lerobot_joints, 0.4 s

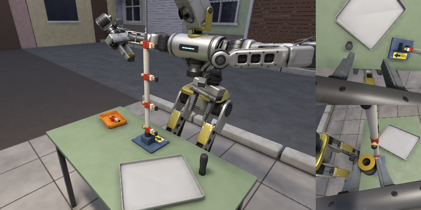R joints 103 64 -83 109 -41 81 -56, 359 -152 1059, -18 68 -71, 97 26 0, 32. L joints 117 76 -117 134 -88 71 53, 345 242 901, 17 -18 -97, -7 -98 17, 58. Torso joints 337. Base. Camera 913 600 1224, -64 -65 -41, -71 70 1
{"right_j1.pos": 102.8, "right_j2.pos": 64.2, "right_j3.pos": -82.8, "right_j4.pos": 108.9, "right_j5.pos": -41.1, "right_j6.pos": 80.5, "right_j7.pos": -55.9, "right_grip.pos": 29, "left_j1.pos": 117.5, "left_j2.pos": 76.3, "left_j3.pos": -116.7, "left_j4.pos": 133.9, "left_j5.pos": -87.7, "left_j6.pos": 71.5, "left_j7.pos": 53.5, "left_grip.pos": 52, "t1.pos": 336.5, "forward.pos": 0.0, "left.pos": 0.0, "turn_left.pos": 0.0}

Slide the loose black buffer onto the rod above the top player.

{"right_j1.pos": 113.6, "right_j2.pos": 60.2, "right_j3.pos": -77.6, "right_j4.pos": 102.7, "right_j5.pos": -37.6, "right_j6.pos": 85.6, "right_j7.pos": -40.5, "right_grip.pos": 19, "left_j1.pos": 112.0, "left_j2.pos": 73.8, "left_j3.pos": -120.2, "left_j4.pos": 131.1, "left_j5.pos": -93.4, "left_j6.pos": 72.8, "left_j7.pos": 69.6, "left_grip.pos": 52, "t1.pos": 336.4, "forward.pos": 0.0, "left.pos": 0.0, "turn_left.pos": 0.0}
